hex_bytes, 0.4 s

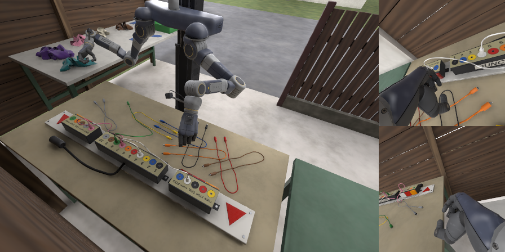R -639 561 1151, 57 57 -59, -71 0 -70, 11, tips 18 28 107, 18 66 108, 6 44 74, -9 40 66, -21 39 59. L 1 588 504, -9 100 -2, 11 3 99, 12, tips 18 -28 107, 17 -66 107, 7 -43 75, -10 -40 66, -22 -39 59. Base. Camera 1482, 4 70 72, 100 -6 0

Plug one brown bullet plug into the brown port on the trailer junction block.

800800800800800800E0E80080080080080080080080080080080080080080080044076289C8D3AF3344E13800800800800800800800800800800800800800800800800800800
